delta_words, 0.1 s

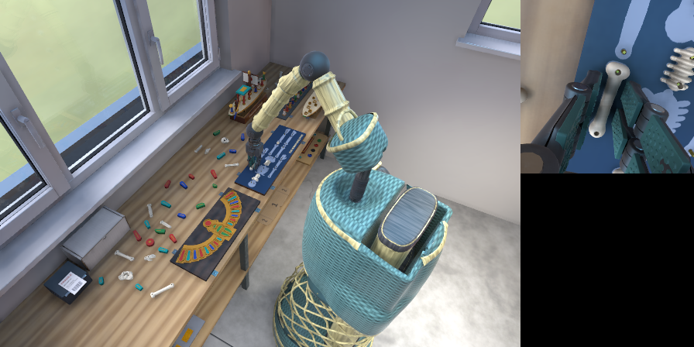R -17 1322 1304, -1 100 0, 89 1 -46, 23. Base. Camera 1348, 1 73 68, 100 -1 0

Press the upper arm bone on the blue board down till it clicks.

R up 6 open 9 B500500500
